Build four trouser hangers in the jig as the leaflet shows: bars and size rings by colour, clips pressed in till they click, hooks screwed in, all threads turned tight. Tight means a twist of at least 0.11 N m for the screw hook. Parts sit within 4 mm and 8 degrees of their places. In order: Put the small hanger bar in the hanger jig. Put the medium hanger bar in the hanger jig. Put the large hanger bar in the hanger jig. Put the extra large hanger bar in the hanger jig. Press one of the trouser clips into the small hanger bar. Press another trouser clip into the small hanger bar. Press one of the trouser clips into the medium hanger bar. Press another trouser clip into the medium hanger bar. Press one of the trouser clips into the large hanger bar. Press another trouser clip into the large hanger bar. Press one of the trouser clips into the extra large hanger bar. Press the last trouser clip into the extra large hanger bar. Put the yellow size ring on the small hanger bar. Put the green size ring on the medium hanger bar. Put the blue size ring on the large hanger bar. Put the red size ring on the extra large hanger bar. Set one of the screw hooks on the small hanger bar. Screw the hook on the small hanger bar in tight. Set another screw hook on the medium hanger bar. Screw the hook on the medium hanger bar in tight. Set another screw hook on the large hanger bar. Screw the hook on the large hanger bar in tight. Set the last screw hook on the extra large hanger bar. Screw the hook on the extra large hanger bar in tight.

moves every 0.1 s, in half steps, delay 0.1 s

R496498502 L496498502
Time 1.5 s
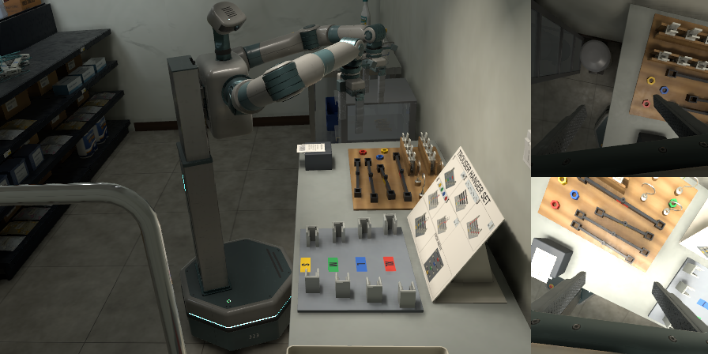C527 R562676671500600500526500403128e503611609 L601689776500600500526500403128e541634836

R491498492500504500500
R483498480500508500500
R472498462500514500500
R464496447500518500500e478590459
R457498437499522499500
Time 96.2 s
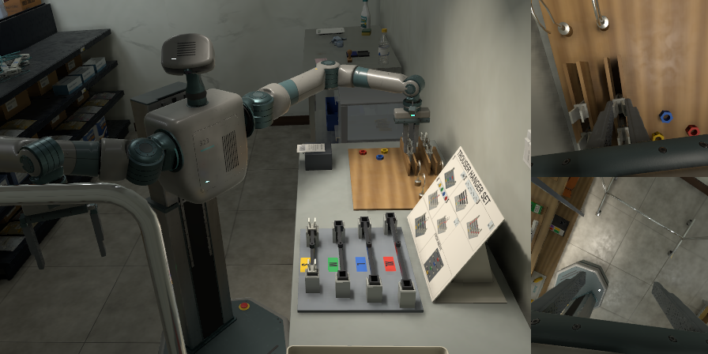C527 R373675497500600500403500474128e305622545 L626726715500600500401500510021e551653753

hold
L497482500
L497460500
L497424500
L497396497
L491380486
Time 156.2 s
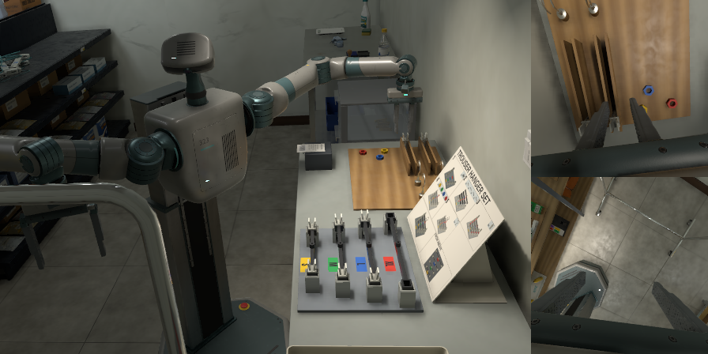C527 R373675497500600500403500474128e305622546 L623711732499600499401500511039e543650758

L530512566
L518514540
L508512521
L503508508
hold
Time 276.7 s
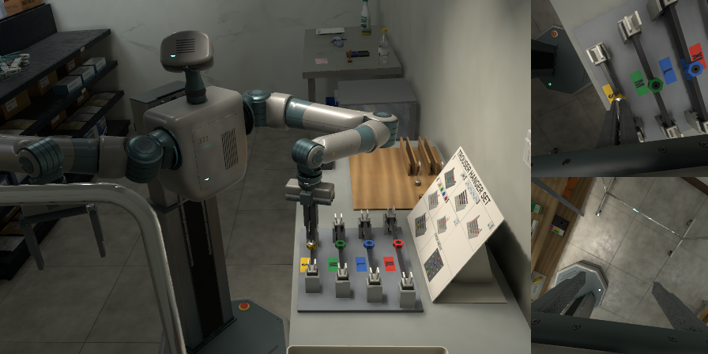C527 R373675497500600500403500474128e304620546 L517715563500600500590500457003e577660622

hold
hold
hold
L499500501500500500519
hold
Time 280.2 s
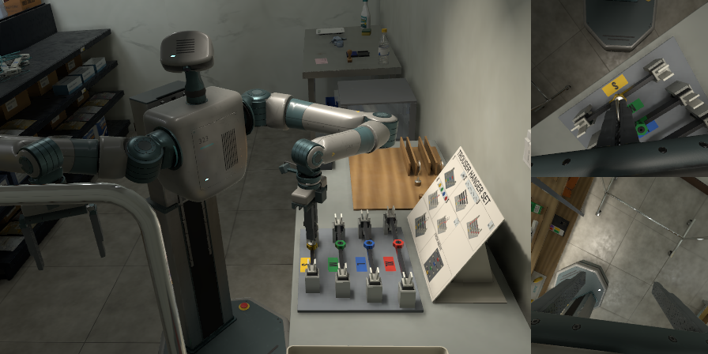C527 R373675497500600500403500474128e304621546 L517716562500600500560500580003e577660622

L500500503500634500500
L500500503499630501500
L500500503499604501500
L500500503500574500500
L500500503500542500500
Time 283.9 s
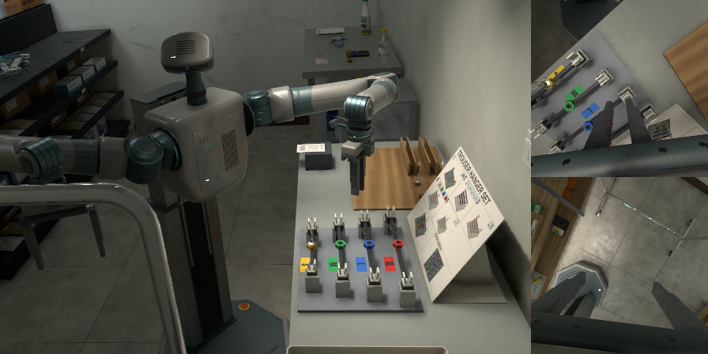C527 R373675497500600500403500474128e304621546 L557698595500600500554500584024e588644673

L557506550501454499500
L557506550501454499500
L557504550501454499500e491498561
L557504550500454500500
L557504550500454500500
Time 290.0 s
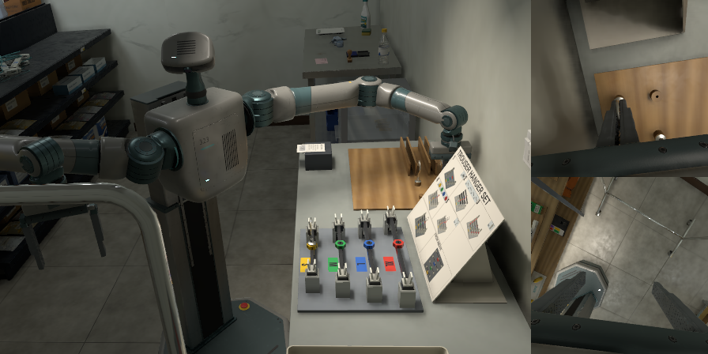C527 R373675497500600500403500474128e305621546 L642732647500600500401500510003e582657707

L494392500
Re500502497 L483374498e498456506
L464374495e494456513
L429404490e489468525
L396440482e485482535
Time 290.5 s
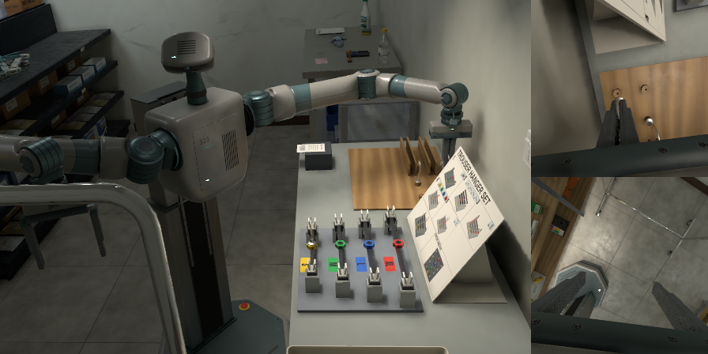C527 R373675497500600500403500474128e304621546 L639710646500600500401500510003e582650709

L375474469
L370488454
L374498437
L379500422500498503500
L387500410
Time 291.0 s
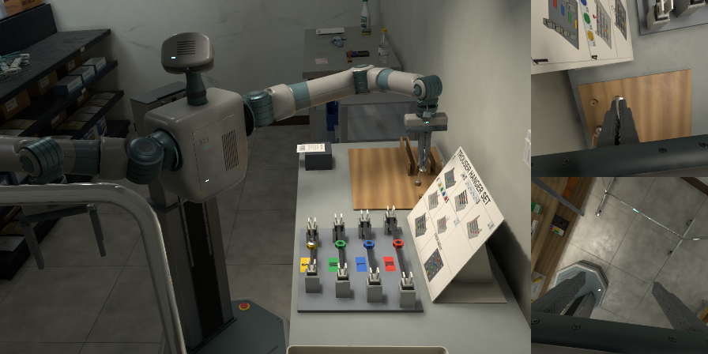C527 R373675497500600500403500474128e305621546 L615703639501600500401501510003e579648714

L394500403e524492436
L398500399e527490425
L400500396e527488412
L403500395e527494403
L404500397e523492395
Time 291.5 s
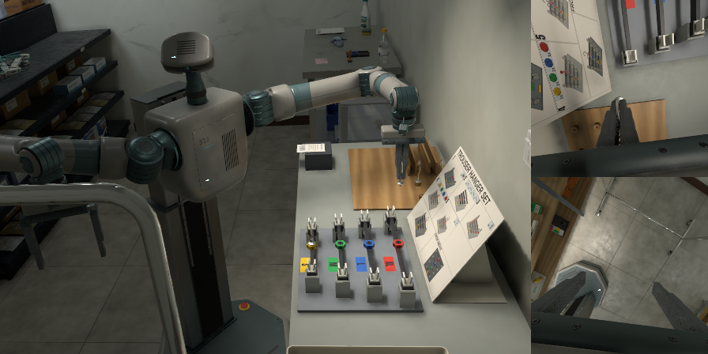C527 R373675497500600500403500474128e305621546 L592703618501600501400501509003e584647701

L404500397e519490394
L404500397
L406498395
L406498395
L404498397
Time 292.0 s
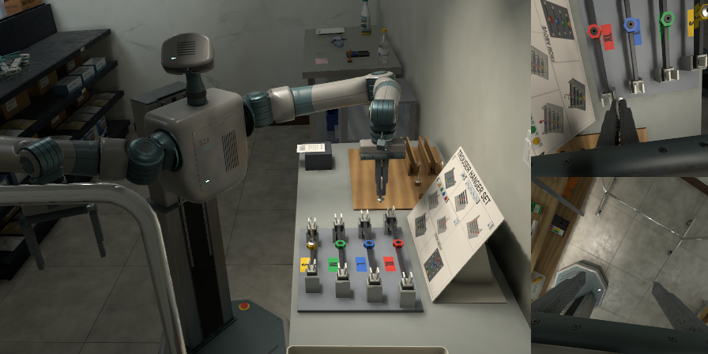C527 R373675497500600500403500474128e305622546 L572703595501600501400500509003e588645677

L404498397499498501500
L406500398e484488371
L406500398
L410504402
L417510410
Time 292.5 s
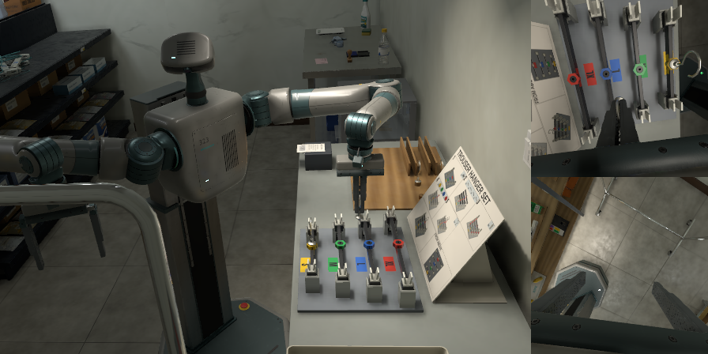C527 R373675497500600500403500474128e304621546 L551703571500600501400500508003e586643648

L435516429
L452518449
L471518472
L485514487
L496508496
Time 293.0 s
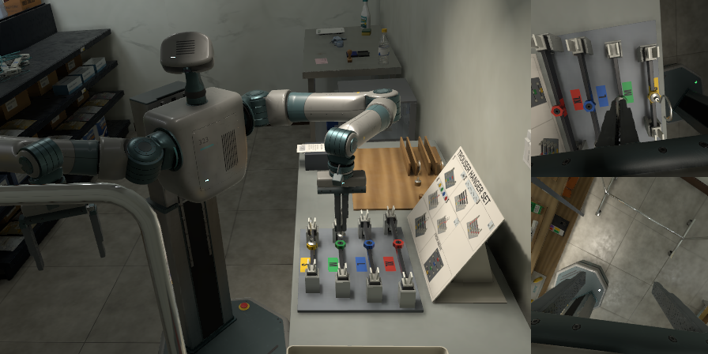C527 R373675497500600500403500474128e304621546 L538706556500600501400500508003e580644629

L497504500
L499500501
hold
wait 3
L502498504
L503498505
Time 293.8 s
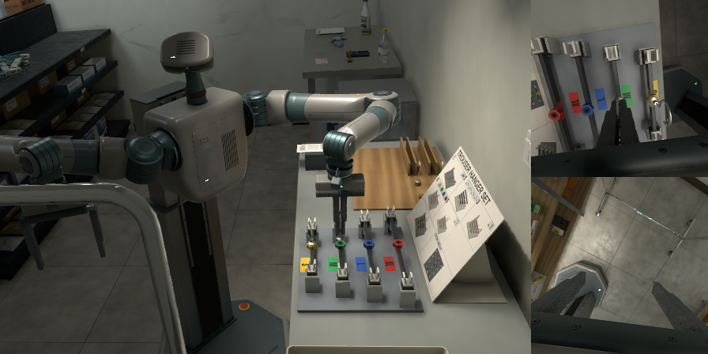C527 R373675497500600500403500474128e304621546 L537708555500600500400500508003e580645629

hold
hold
hold
L501506514
L502512525
L502516531
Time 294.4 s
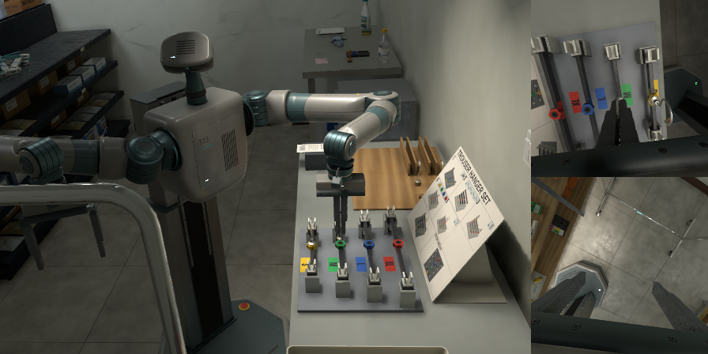C527 R373675497500600500403500474128e304621546 L537708556500600500400500508003e580645629

L502516528
L501518520
L499518513
L499518507
L500514503500506500500
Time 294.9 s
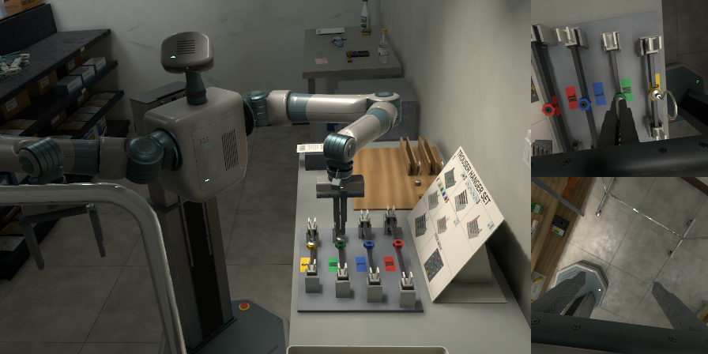C527 R373675497500600500403500474128e304621546 L538712561500600500400500508003e582648633

L500510503500542500500e500500500
L500504503500582500500
L500502503500610500500
L500502503500622500500
L500502503500624500500
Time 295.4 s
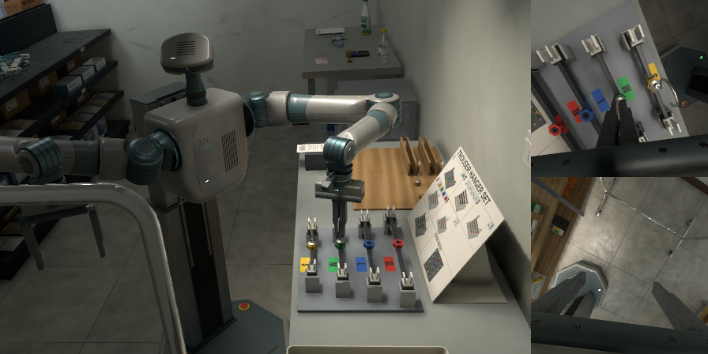C527 R372675497500600500403500474128e304622546 L538714561500600500411500545003e582649633

L500502503500626500500e498502496
L500502503500626500500
L500502503500626500500
L500502503500624500500
L500502503500624500500
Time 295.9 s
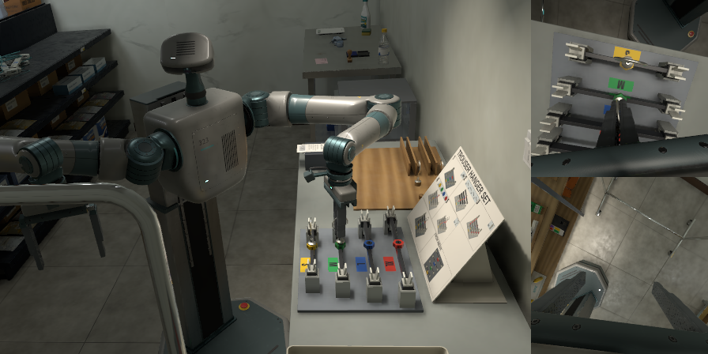C527 R373675497500600500403500474128e305622546 L538714561500600500484500599003e582650633

L500502503500626500500e501506501
L500502503500626500500
L500502503500626500500
L500502503500626500500
L500502503500626500500e500500500
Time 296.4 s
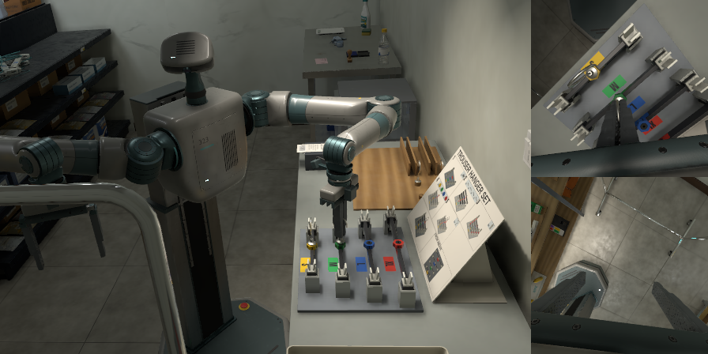C527 R373675497500600500403500474128e304621546 L538714561500600500563500578003e582651633

L500502503500626500500
L500502503500626500500
L500502503500618500500
L500502503500584500500
hold
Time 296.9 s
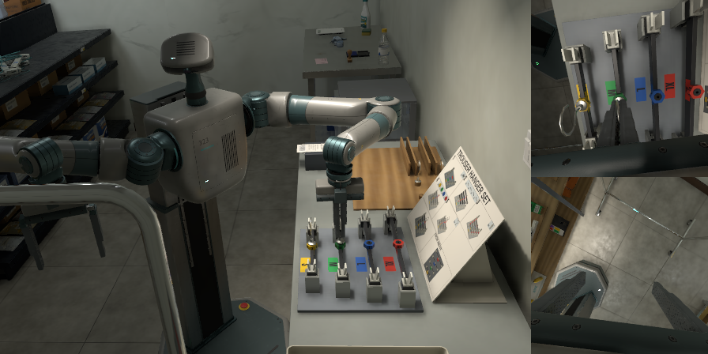C527 R373675497500600500403500474128e305622546 L538714561500600500599500486003e582651633

hold
hold
hold
L500502503500500500519
hold
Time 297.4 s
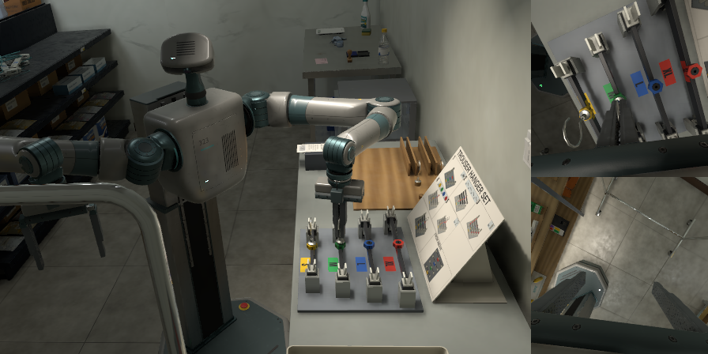C527 R373675497500600500403500474128e305622546 L538714561500600500595500468003e582652633

hold
hold
L499498501500494500538
L499498501500456500500
L500498503500412500500e500492500
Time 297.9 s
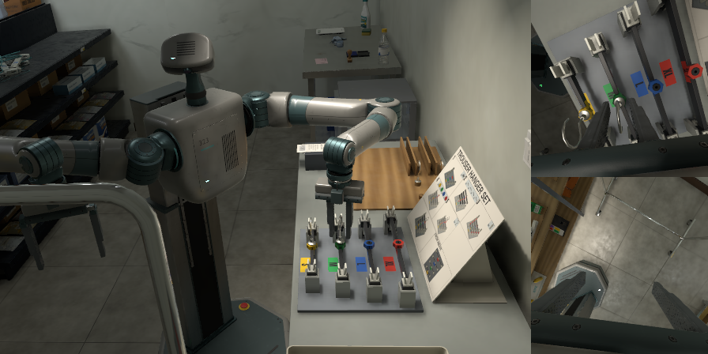C527 R373675497500600500403500474128e304622546 L538715561500600500595500469052e582652633

L500498503500380500500
L500498503500366500500
L500498503499364499500
L500498503499364499500
L500498503500364500500
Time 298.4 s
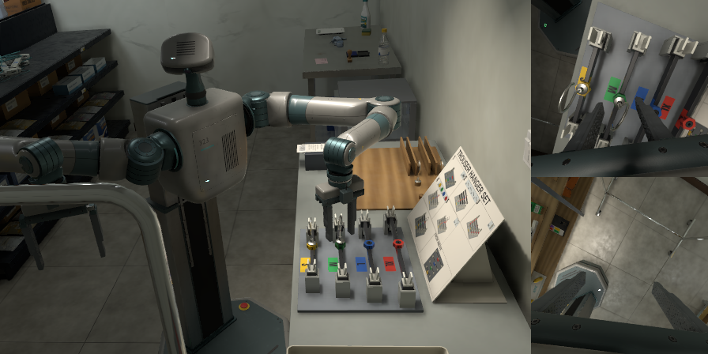C527 R373675497500600500403500474128e304622546 L538715561500600500588500548060e582651633

L500498503500364500500e500492500
L500498503500364500500
L500498503500364500500
L499498504500364500500
L500498503500364500500
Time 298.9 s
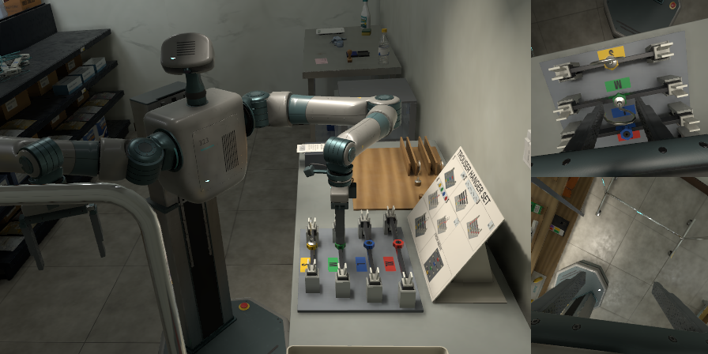C527 R373675497500600500403500474128e304622546 L538714561500600500504500600060e582650633

L500498503500364500500
L500498503500364500500e500490500
L500498503500364500500
L500498503500364500500
L499500504500364500500
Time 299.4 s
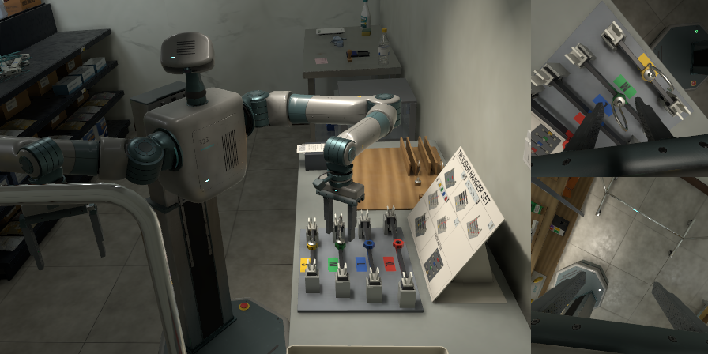C527 R373675497500600500403500474128e304621546 L538714561500600500416500555060e582649634

L500498503500364500500
L500498503500364500500e500494500
L500498503500364500500
L499498501500364500500
L499498501500364500500
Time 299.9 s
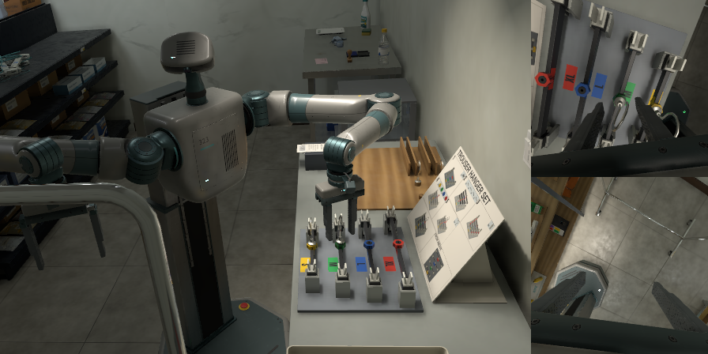C527 R373675497500600500403500474128e304621546 L538714561500600500410500457060e582648634

L500498503500364500500e500492500
L500498503500364500500
L500498503500364500500
L499498504499364501466
L500498503499364501500e500490503
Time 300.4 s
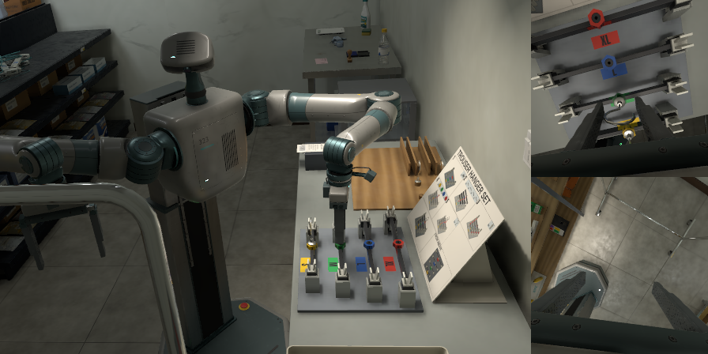C527 R373675497500600500403500474128e304621546 L538714561500600500491501400060e582647633

L500498503500372500500
L500498503500410500500
L497498503500454500500
hold
L500500503500496500474
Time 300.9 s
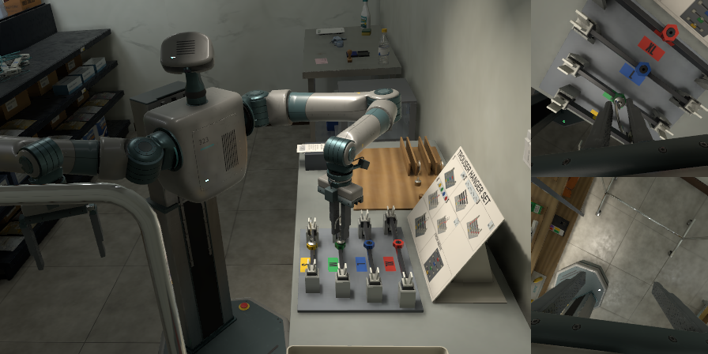C527 R373675497500600500403500474128e304621546 L538714561500600500565500424026e582645634

hold
hold
hold
L500498503500508500500
L500498503500546500500
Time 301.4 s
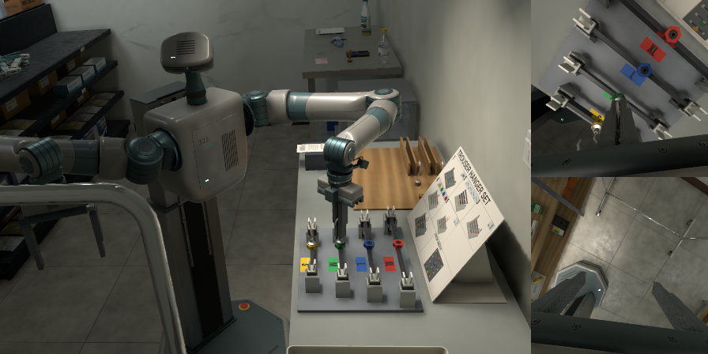C527 R373675497500600500403500474128e304621546 L538714561500600500566500425003e582645633

L500498503500590500500
L499498504500620500500
L499500504500632500500
L500500503500636500500e498504496
L500500503500636500500
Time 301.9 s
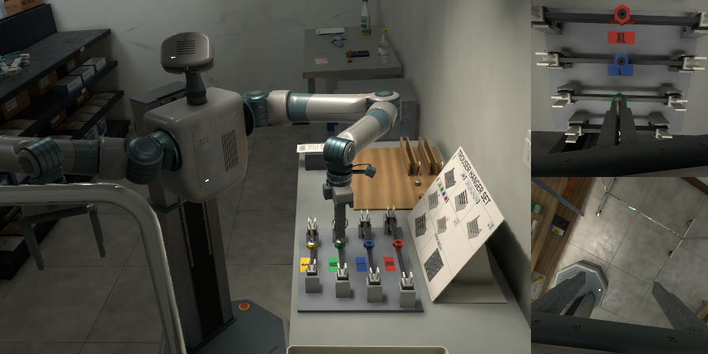C527 R373675497500600500403500474128e304621546 L538714561500600500499500400003e582647634

L500500503500636500500
L500500503500636500500
L500500503500636500500
L500500503500636500500e498500496
L500500503500636500500
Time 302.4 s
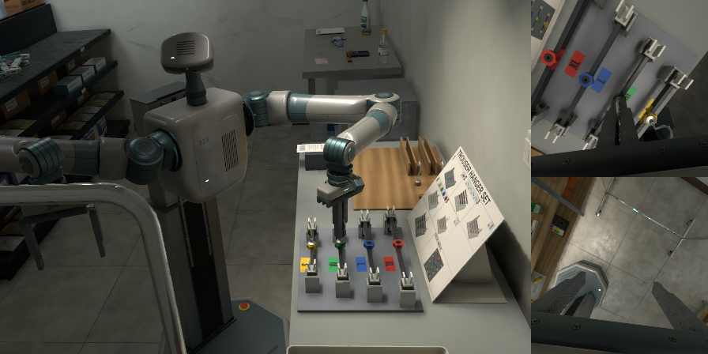C527 R373675497500600500403500474128e304621546 L538714561500600500414500449003e582648634

L500500503500636500500
L500500503500636500500
L500500503500636500500
L500500503500636500500
L500500503500636500500e498502496
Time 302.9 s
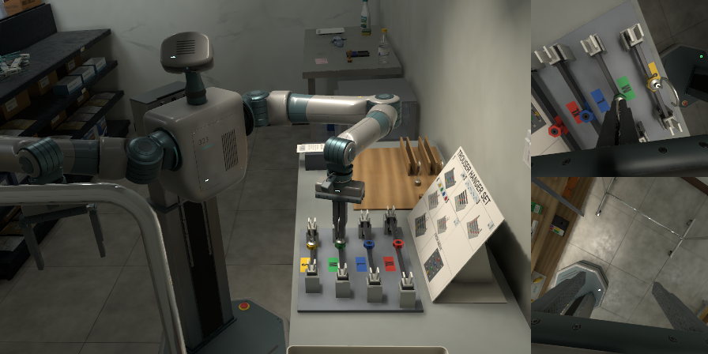C527 R373675497500600500403500474128e304621546 L538714561500600500412500548003e582649634

L500500503500636500500
L500500503500636500500
L500500503499636499500
L500500503499636499500e500502500
L500500503500638500500
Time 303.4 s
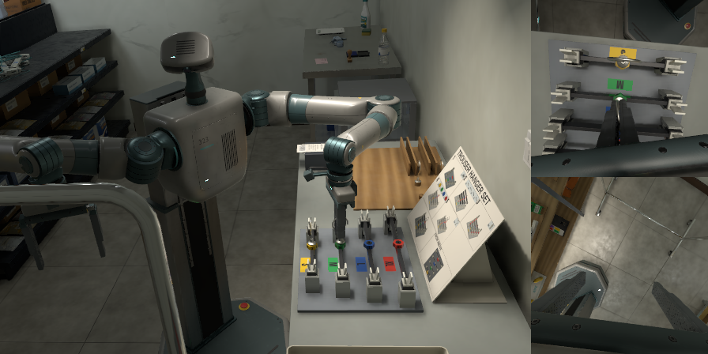C527 R373675497500600500403500474128e304621546 L538715561500600500495500600003e582651633

L500500503500638500500
L500500503500636500500
L500500503500636500500e498502496
L500500503500636500500
L500500503500636500500
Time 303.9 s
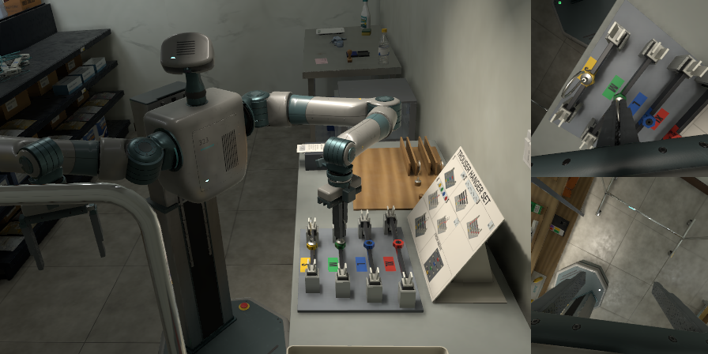C527 R373675497500600500403500474128e304621546 L538715561500600500583500555003e582651633

L500500503500636500500
L500500503500628500500e501504501
L500500503500590500500
L500500503500548500500
hold
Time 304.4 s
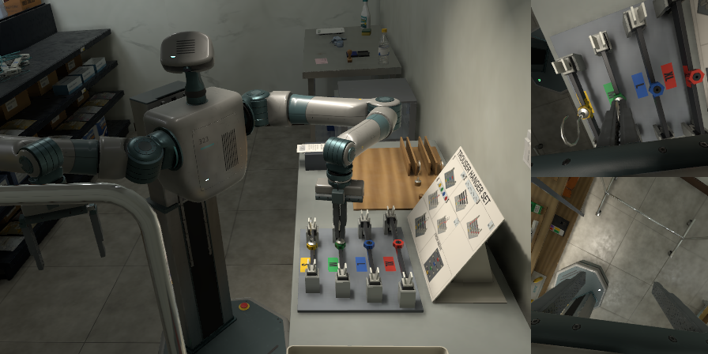C527 R373675497500600500403500474128e304621546 L538715561500600500596500471003e582652633

hold
hold
hold
L500500503500500500519
hold
hold
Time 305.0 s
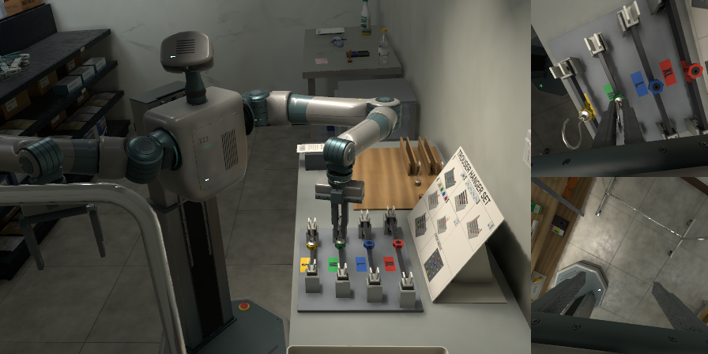C527 R373675497500600500403500474128e304621546 L538715561500600500595500467022e582652633

hold
L499498501500474500538
L499498501500432500500
L500498503500392500500e500498500
L500498503500372500500
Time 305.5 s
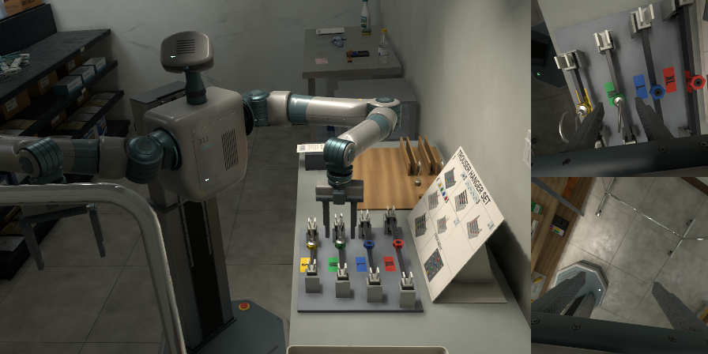C527 R373675497500600500403500474128e304621546 L538715561500600501600500490060e582652633

L500498503499366499500
L500498503499364499500e500496500
L500498503500364500500
L500498503500364500500
L500498503500364500500e500494500
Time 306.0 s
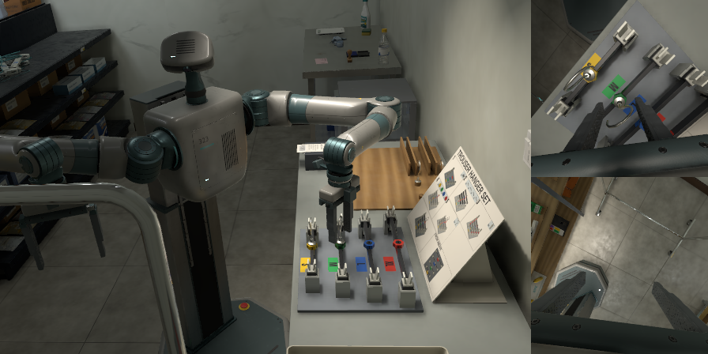C527 R373675497500600500403500474128e304621546 L538715561500600500561500579060e582651633

L499498504500364500500
L499498504500364500500
L500498503500364500500
L499498501500364500500e500492500
L500498503500364500500
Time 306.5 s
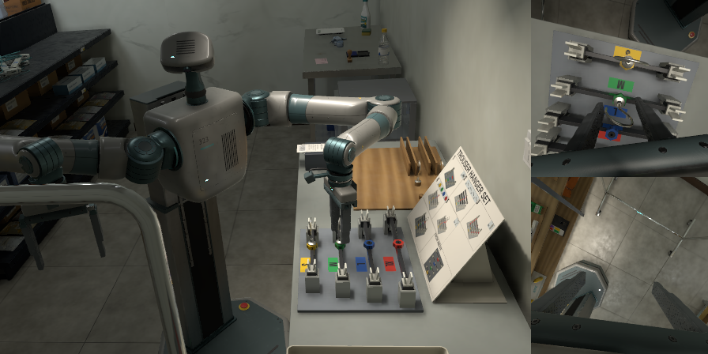C527 R373675497500600500403500474128e304621546 L538715561500600500464500593060e582651633

L500498503500364500500
L500498503500364500500
L500498503500364500500
L500498503500364500500
L499498501500364500500e498490496
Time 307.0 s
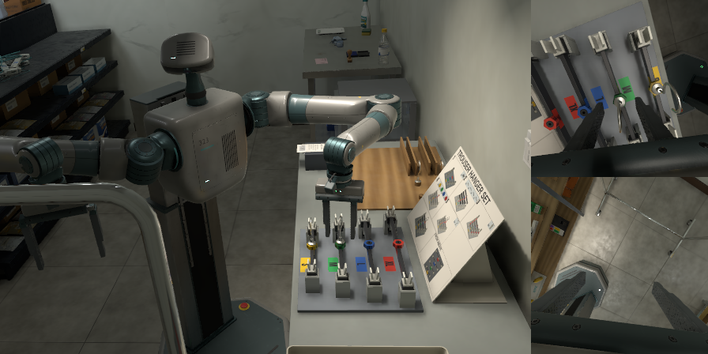C527 R373675497500600500403500474128e304622546 L538715561500600500401500517060e582649634

L499500501500364500500
L500498503500364500500
L500498503500364500500
L500498503500364500500
L500498503500364500500e500494500
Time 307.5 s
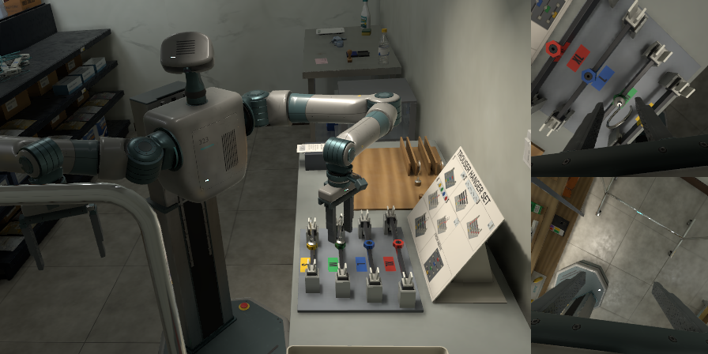C527 R373675497500600500403500474128e304621546 L538715561500600500435500424060e582648633

L500498503499364501500
L500498503500364500500
L499498504500364500466
L500498503500364500500e499488499
L500498503499388499500
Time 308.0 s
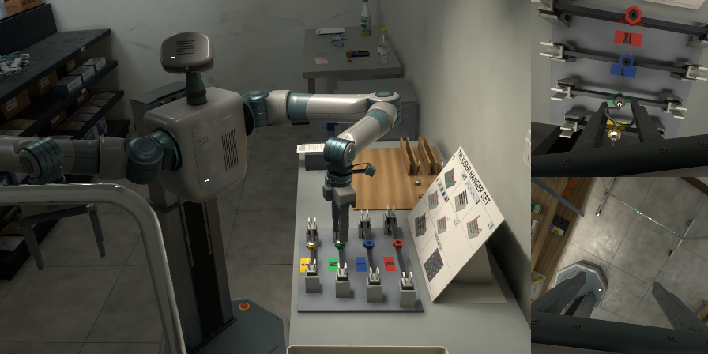C527 R373675497500600500403500474128e304621546 L538715561500600501531500405028e582647633

L500498503499432499500
hold
hold
L500500503499500501474
hold
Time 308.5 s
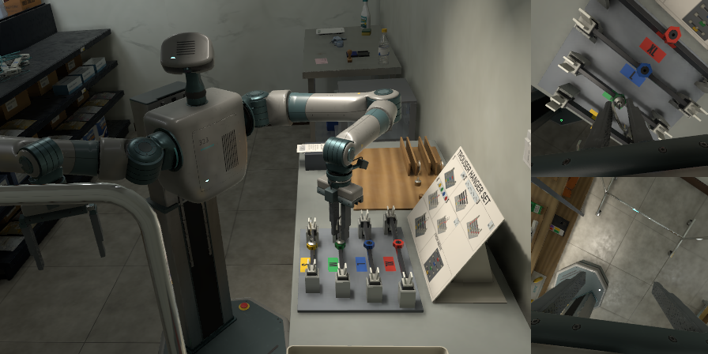C527 R373675497500600500403500474128e304621546 L538715561501600500566500425026e582646633

hold
L497498503500500500500
L497498503500524500500
L499498501500568500500
L500498503500608500500
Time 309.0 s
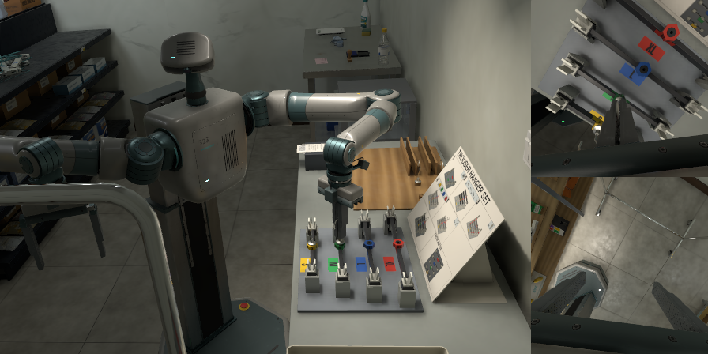C527 R373675497500600500403500474128e304621546 L538715561500600500560500420003e582646634

L500498503500628500500
L500498503500634500500
L500498503500636500500e498502496
L500498503500636500500
L500498503500636500500
